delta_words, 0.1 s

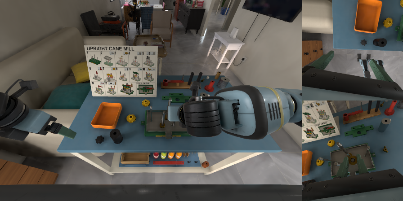R 110 361 265, 0 77 64, 100 1 0, 25. L -311 326 158, 2 99 16, 98 1 -18, 110. Base. Head 0 48. Camera 511, 0 74 67, 100 0 0

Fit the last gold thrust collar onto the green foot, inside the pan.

R down 3 close 25 L right 0 B500500500
